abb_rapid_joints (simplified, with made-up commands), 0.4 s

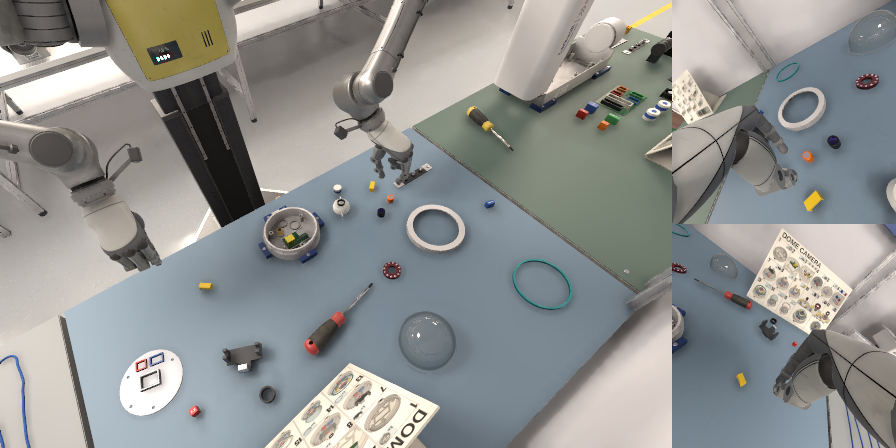R joints 98 77 -113 128 -136 53 -85, 517 -277 138, 1 0 -100, 100 -5 1, 0, tips 17 43 133, 19 57 135, 7 48 73, -11 45 65. L joints 81 64 -100 111 -134 70 -69, 580 284 68, 0 0 -100, -86 -50 0, 16, tips 15 -28 134, 17 -73 135, 7 -47 80, -11 -43 71. Torso joints 783. Base. Camera 1014 -154 705, -50 31 -81, 57 82 -4
T_ROB_R: MoveAbsJ [97.8,76.7,-113.4,128.1,-135.5,53.1,-84.5], v10, fine, tool0;
T_ROB_R: g_MoveTo 0.0;
T_ROB_R: Set_thumb [17.5,43.5,133.0];
T_ROB_R: Set_index [18.7,56.5,135.4];
T_ROB_R: Set_middle [7.1,47.6,73.5];
T_ROB_R: Set_ring [-10.9,44.7,65.2];
T_ROB_L: MoveAbsJ [81.4,64.0,-99.9,111.5,-133.6,69.9,-69.2], v10, fine, tool0;
T_ROB_L: g_MoveTo 15.7;
T_ROB_L: Set_thumb [14.9,-28.1,133.8];
T_ROB_L: Set_index [16.6,-73.0,135.2];
T_ROB_L: Set_middle [7.2,-47.0,79.7];
T_ROB_L: Set_ring [-10.6,-43.4,70.9];
Set_torso [783.0];
Set_base [0.0,0.0,0.0];

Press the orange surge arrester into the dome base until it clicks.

T_ROB_R: MoveAbsJ [99.4,81.3,-116.1,126.7,-133.5,46.8,-92.3], v60, fine, tool0;
T_ROB_R: Set_thumb [18.4,46.3,132.1];
T_ROB_R: Set_index [19.3,54.3,134.9];
T_ROB_R: Set_middle [7.1,47.6,73.1];
T_ROB_R: Set_ring [-10.9,44.7,65.3];
T_ROB_L: MoveAbsJ [81.3,63.8,-99.9,111.2,-133.5,70.1,-68.9], v10, fine, tool0;
T_ROB_L: Set_thumb [15.2,-27.9,133.9];
T_ROB_L: Set_index [16.4,-72.3,135.2];
T_ROB_L: Set_middle [7.2,-46.9,79.1];
T_ROB_L: Set_ring [-10.6,-43.4,71.0];
Set_torso [783.9];
Set_base [0.1,0.1,0.0];
